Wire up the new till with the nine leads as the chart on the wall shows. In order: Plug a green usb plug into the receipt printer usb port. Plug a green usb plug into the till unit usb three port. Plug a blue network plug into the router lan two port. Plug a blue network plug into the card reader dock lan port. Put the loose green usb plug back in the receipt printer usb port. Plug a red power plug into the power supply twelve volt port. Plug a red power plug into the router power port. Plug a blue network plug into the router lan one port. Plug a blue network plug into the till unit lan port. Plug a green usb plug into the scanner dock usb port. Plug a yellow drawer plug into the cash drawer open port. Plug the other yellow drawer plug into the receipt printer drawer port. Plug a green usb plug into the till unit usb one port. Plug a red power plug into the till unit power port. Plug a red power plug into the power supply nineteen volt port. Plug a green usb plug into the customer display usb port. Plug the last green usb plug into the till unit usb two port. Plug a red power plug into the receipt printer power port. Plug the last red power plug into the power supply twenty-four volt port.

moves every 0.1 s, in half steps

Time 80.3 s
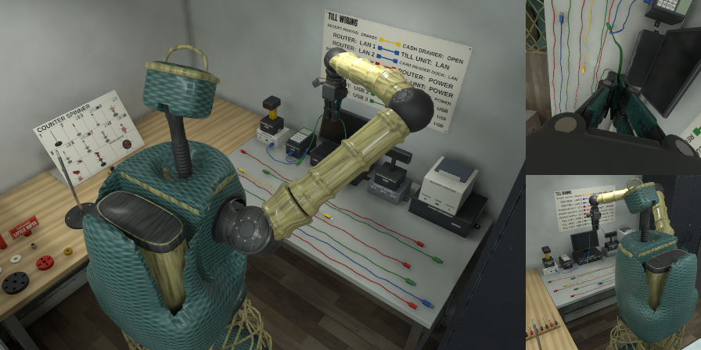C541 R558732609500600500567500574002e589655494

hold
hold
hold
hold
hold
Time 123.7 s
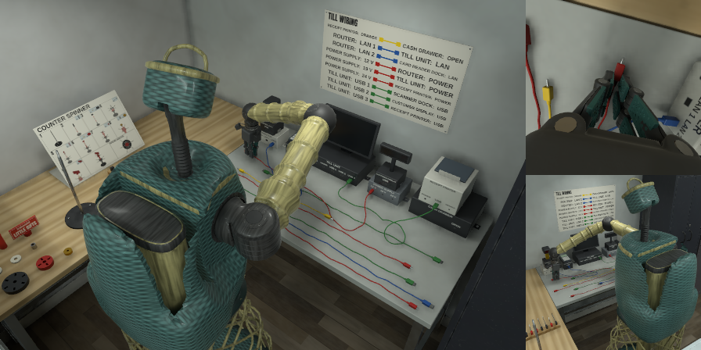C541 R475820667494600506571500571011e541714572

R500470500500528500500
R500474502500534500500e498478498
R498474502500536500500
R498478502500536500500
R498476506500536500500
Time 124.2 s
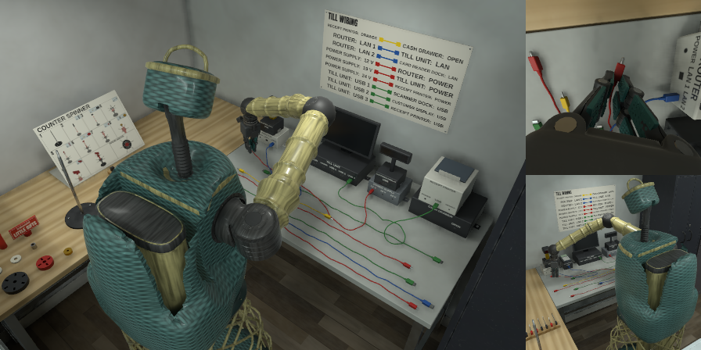C541 R474812667496600508589500546011e540706571

R498478508500536500500
R495478512500538500500e484482503
R493478518500538500500e480490507
R491484521500536500500e471492510
R490492525500536498500e467494510
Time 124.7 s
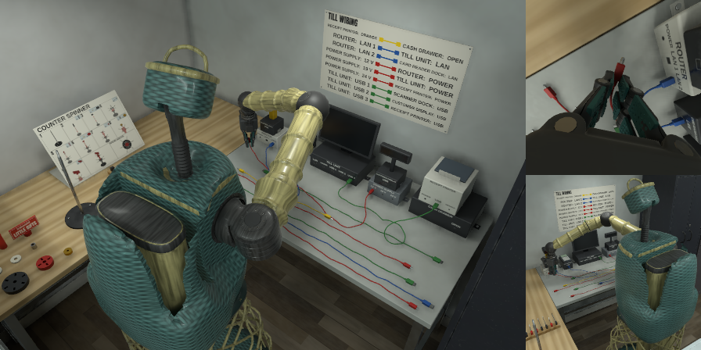C541 R473807672499600509600501509011e535702573

R490500527500536498500e465506514
R494510528500536500500
R501518524502536500500
R501518518502536500500
R501514514500536500500
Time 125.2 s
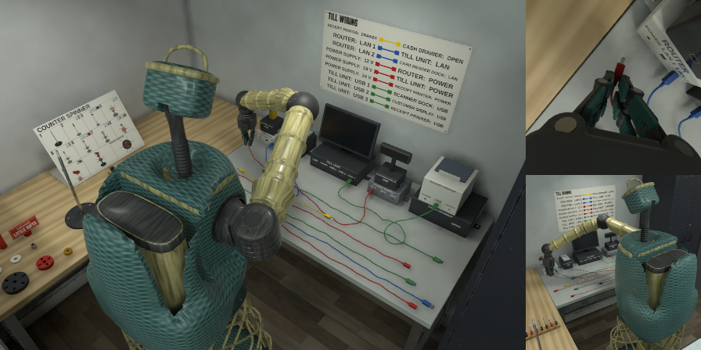C541 R472810678502600508597501475011e526704576

R503516512500536500500
R505518512500536498500e482514507
R507520512500536498500e486518505
R507522510502536500500
R506522508502532500500
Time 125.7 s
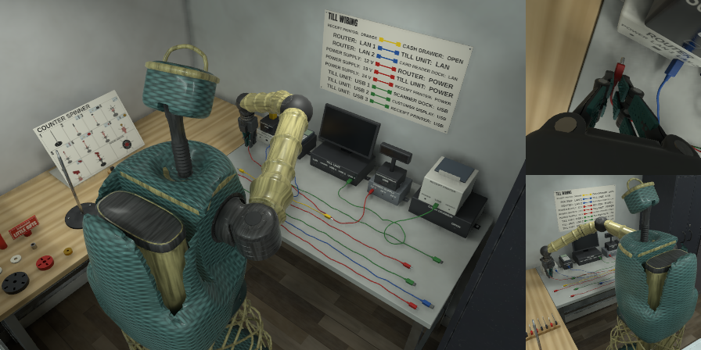C541 R474815681505600507584500446011e521708578

R506516508500524500500
R504508504500514500500
hold
hold
hold
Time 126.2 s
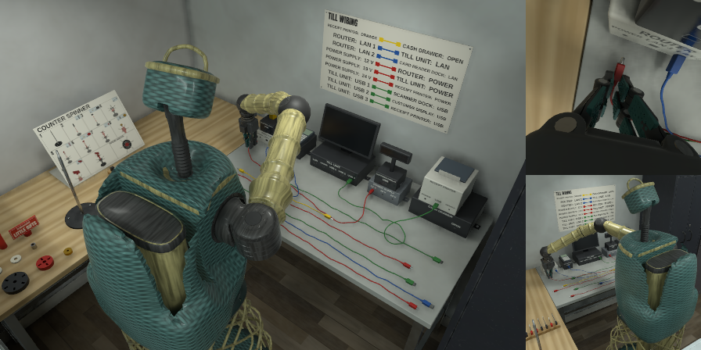C541 R475817682505600507577500437011e519709579

R500500500
hold
R502500508
R505500520500502500500
R506500526
R509500523
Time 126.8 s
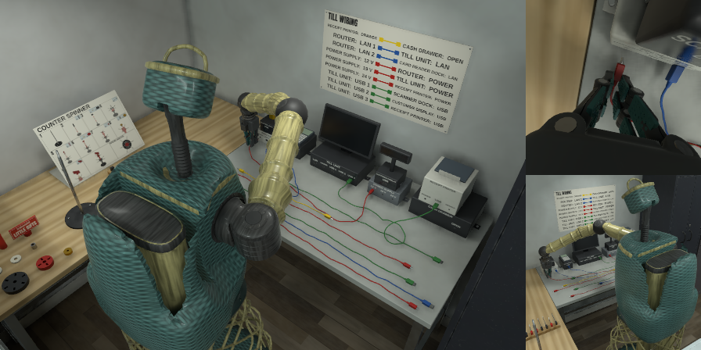C541 R476817686505600506577500436011e517712580

R513500519
R513498517
R513498519
R515500519
R513500517
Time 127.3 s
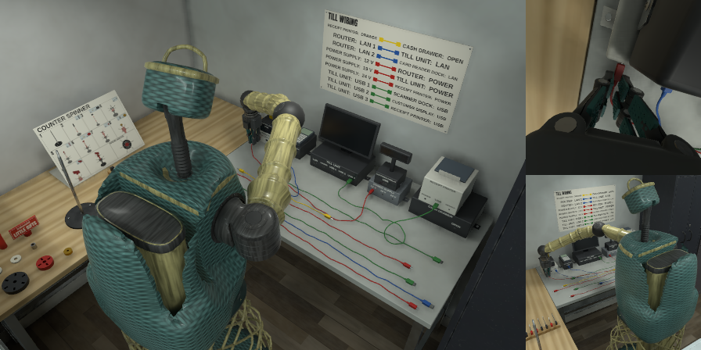C541 R479817690505600506577500436011e515716581

R508500508e506506500
R502500500e510500499
Re504498500
hold
hold
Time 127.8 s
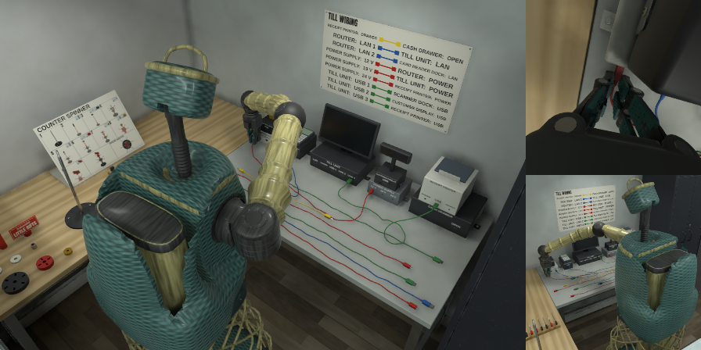C541 R479817690505600506577500436011e516717581

R502500500500502500516
R500500502
hold
hold
R498488496
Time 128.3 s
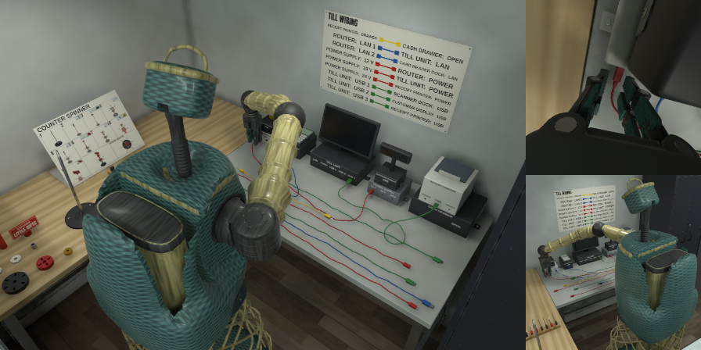C541 R479817690505600506576500435027e516717581

R496470492500498500500
R495454480500490500500
R494446460500476500500
R504452438500468500500e564432474
R513470419500464500500e580434463
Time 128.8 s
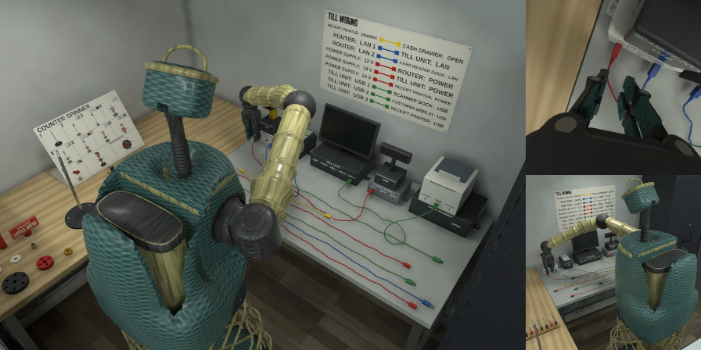C541 R478806680504600508587500451027e524703577

R522488405498464500503e583442459
R524496395498464500500e583450457
R525500391498462502500
R525502391498462502500
R527502391498464500500e571464452
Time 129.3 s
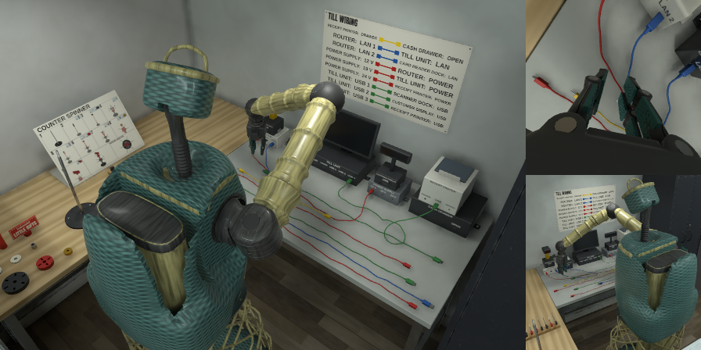C541 R484805655502600510598500480030e545688564

R527502391496464500500e571472450
R527502391496464502503e567474448
R527502391498464500500e563476448
R525502391498462500503
R525502391498462500500
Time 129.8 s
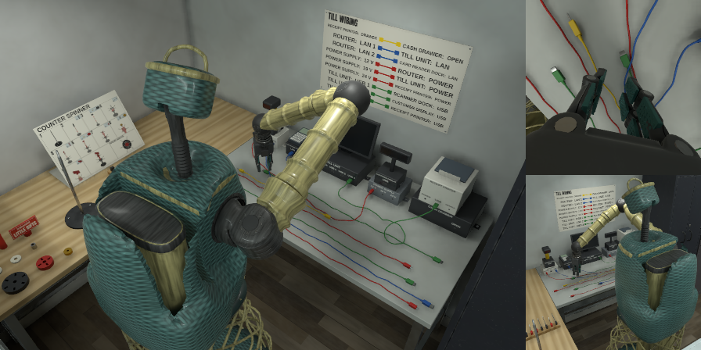C541 R491806622499600510598500518034e562680550

R525502391498464500500e555482445
R527504391496464500500e557488445
R526502393496464502500e554488443
R524502393498464500500e550486443
R525504391498462500503e548490443
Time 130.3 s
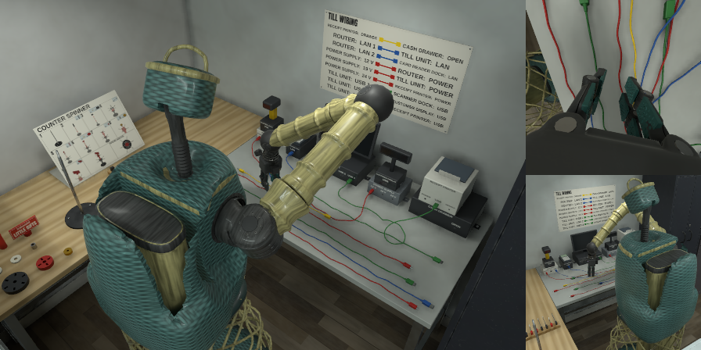C541 R497806593496600508587499550034e576675534

R524502393498462500500e544490443
R522506403498464500500e539496448
R519514419498466500500e532502460
R514522441498472500500e524510475
R508530460498478500500
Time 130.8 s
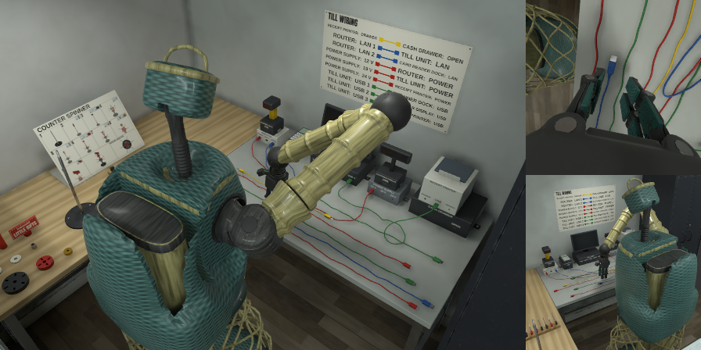C541 R502810571494600506568499574037e585675522

R503528478498486500500
R503514490
hold
hold
R498500502
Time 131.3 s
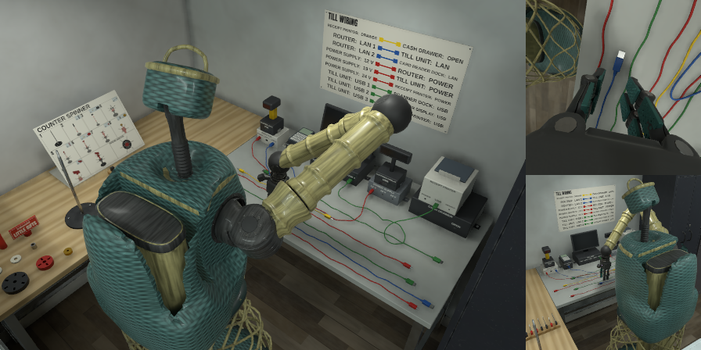C541 R503813569494600506565500576037e586677522

R498506502500500500493
R496520504
R496530504500502500492
R496534504
R496532502e499528518
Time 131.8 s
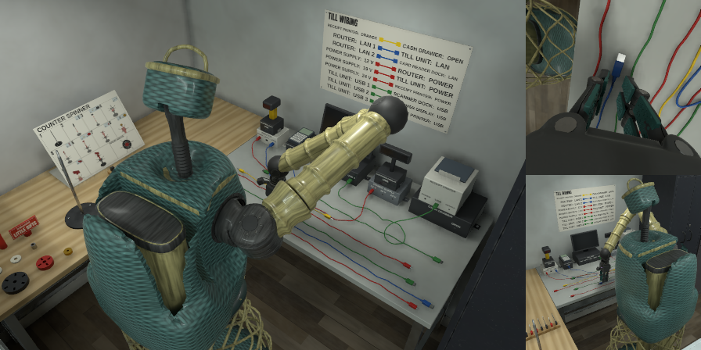C541 R502820570494600505565500576025e585680526

R496528502e501528514
R498520502
R498510500
hold
R498502500502500500482
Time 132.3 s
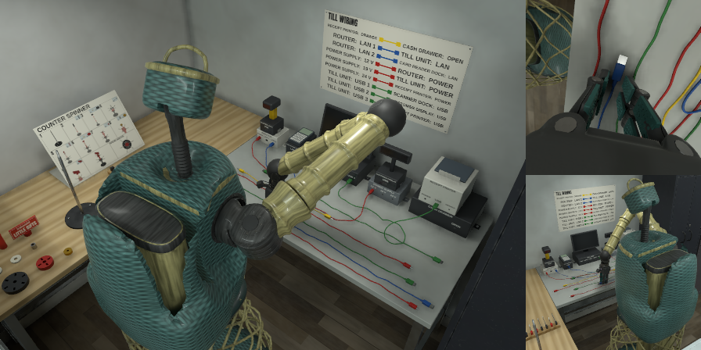C541 R501823570494600506565500576025e585684528

hold
hold
hold
hold
hold
R500482500500502500500
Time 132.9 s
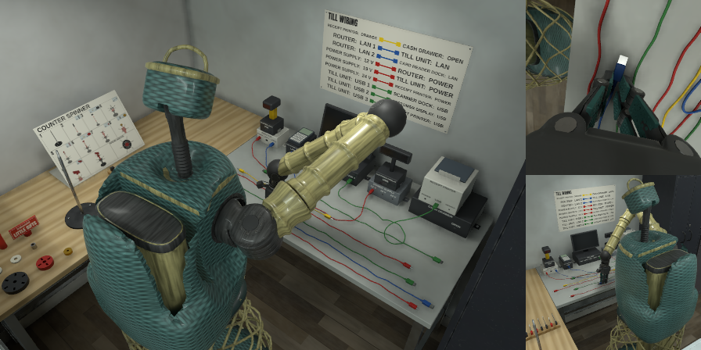C541 R501823570494600506565499576013e585684528

R500462502500504500500
R498442508500514500500e499460478
R495434516500526500500e497460478
R490442537498534500500e488466493
R485458557498536500500e477480515
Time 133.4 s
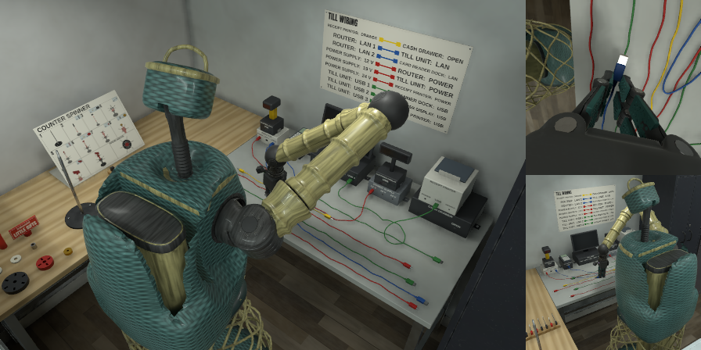C541 R500808576495600507580500560013e584675524

R481478579500536500500e468494536
R478492595502536500500e461506550
R476500601500536500500e456514557
R474502601500536500500e454516557
R474500603502536500500e453516555
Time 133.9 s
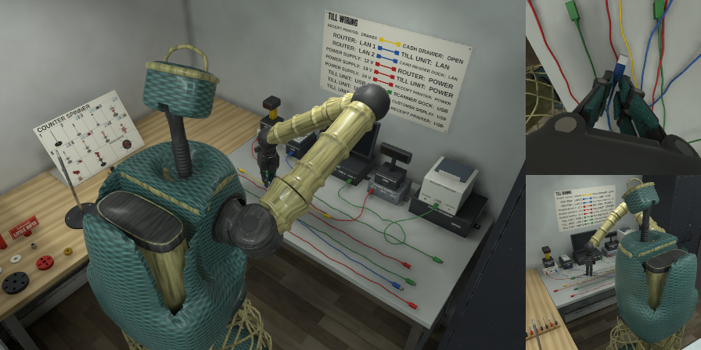C541 R494806602497600507595500530013e574676537

R474500603504536500500e451516555
R474500603502536498500e449518555
R476502601502536498500e447520553
R474504601502536500500e447522551
R476500603502538500500e445522549
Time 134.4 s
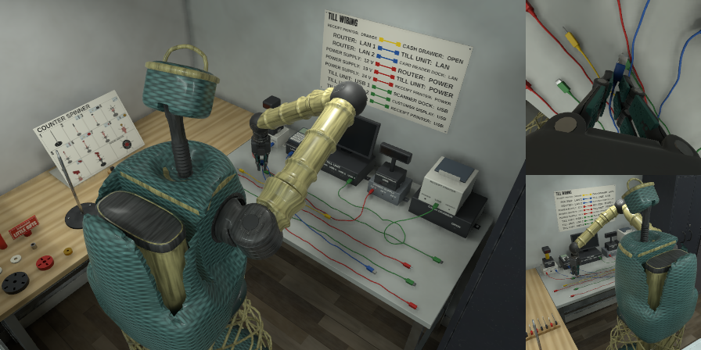C541 R487806630500600508600500495013e560682552

R476500603502538500500e441524549
R476502601502536498500e439530548
R476500603502536498500e437530546
R476502601502536500500e435536546
R480508595504536500500e435536542
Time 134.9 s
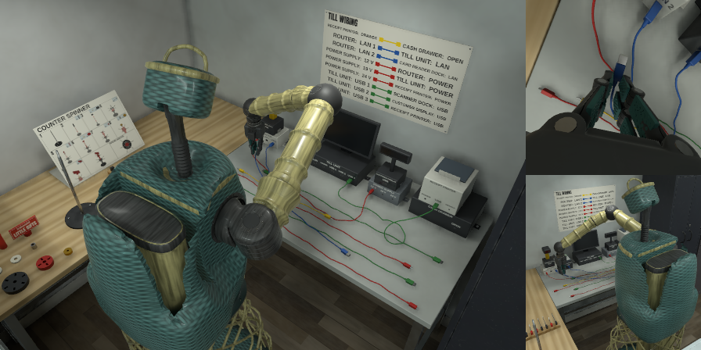C541 R481807658503600507592500461013e544691566

R487518585504536498500e440538536
R496528574502532498500e448546533
R504538560502530498500e458550528
R511540545502524498500
R512536527502518500500
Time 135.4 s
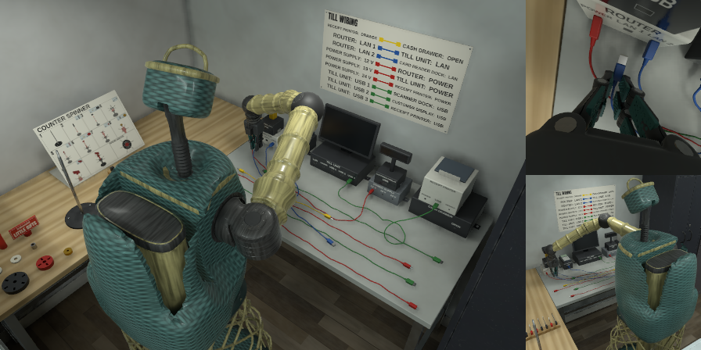C541 R481814674505600506579499439013e531704575

R507522512502510500500
hold
hold
hold
hold
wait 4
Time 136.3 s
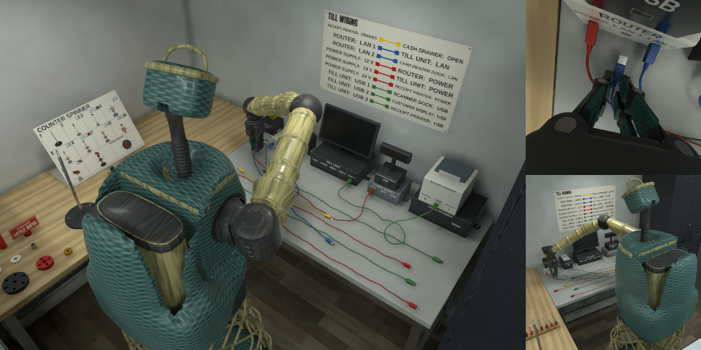C541 R482817675506600506577500436013e529706576

hold
hold
R503500510502500500500
R509500521
R511500523502500502500
R509500519
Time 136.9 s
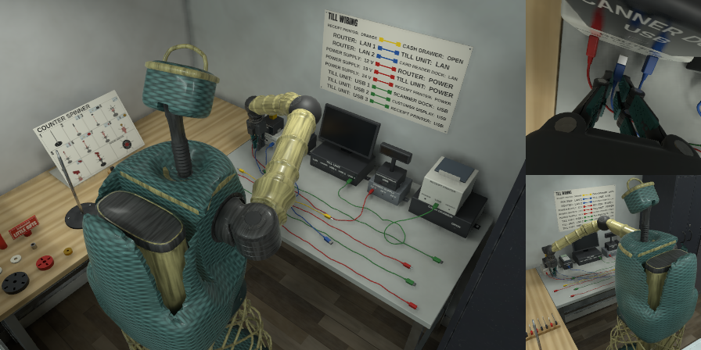C541 R484817679505600508577501436013e529708576

R509498517
R509498515
R511498515
R513500515
R515500519e500518502
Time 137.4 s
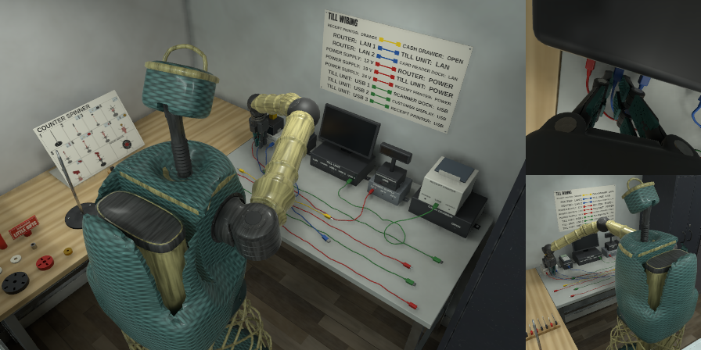C541 R486817683504600507577501436013e528711577

R517500517
R511500511
R504500502
R504500500
hold
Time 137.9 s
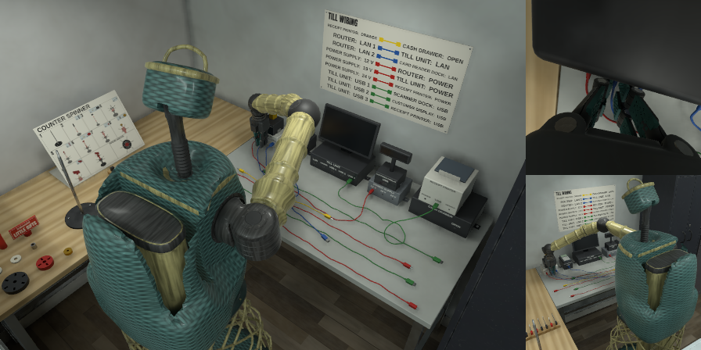C541 R487817683504600508577502436013e528712577

hold
R504500500500502498516
hold
hold
R498498500
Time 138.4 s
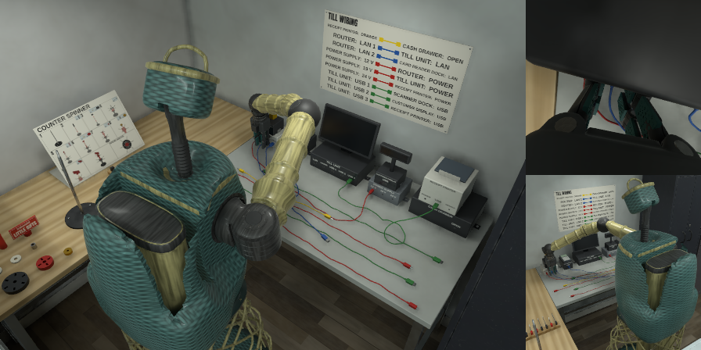C541 R488817683505600508576501436029e528712577

R494488500
R492472496
R495454484500508500500
R500440466500522502500e523440483
R511444447500530502500e540430472
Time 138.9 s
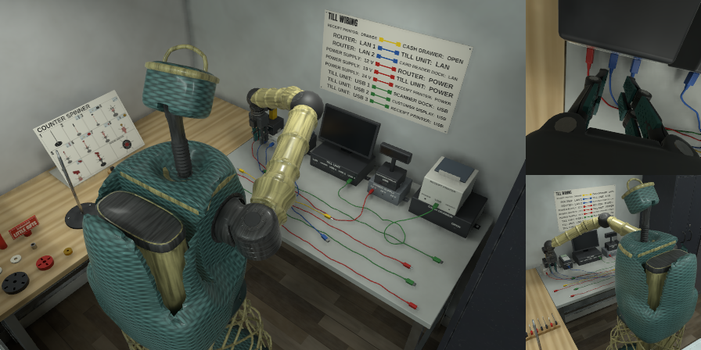C541 R487807678505600508569502428029e530703575

R524462427500534502500e550428465
R535480414498536502500e555432459
R542494404498536502500e557440457
R546500401498534502503e555442455
R546502401498532502500e551444453
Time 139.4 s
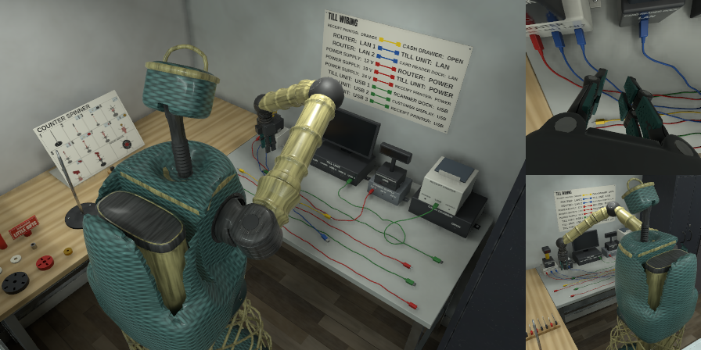C541 R496803657506600506546503411032e544684563

R546502401498534500500e545446453
R546502401498534500500e541448452
R546502401498534502500e539450450
R546502401498534502500e537452450
R546502401498534502500e533454450
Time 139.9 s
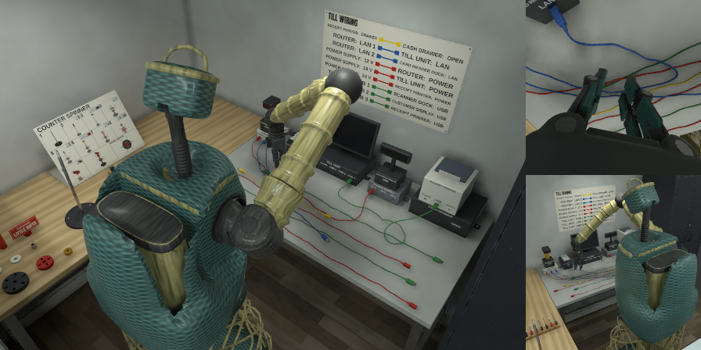C541 R509804627507600504513503401032e555669550

R544502402498534502500e527454452
R544502402498534502503e525456451
R544502400498532500500e525458449
R544502400498532500500e523460449
R544502402498534502500e521462449
